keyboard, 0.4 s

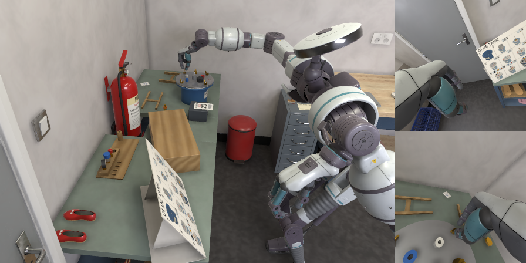R -62 808 1962, -3 100 2, -74 -3 67, 0, tips 22 44 152, 24 72 154, 8 55 91. L 262 624 579, 0 100 0, 95 0 33, 40, tips 21 -27 153, 30 -88 155, 6 -88 154. Base. Camera 1006, 2 56 83, 100 -3 0

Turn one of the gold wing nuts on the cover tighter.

R> d1 f13 w2 q1 z4 index -1 1 1
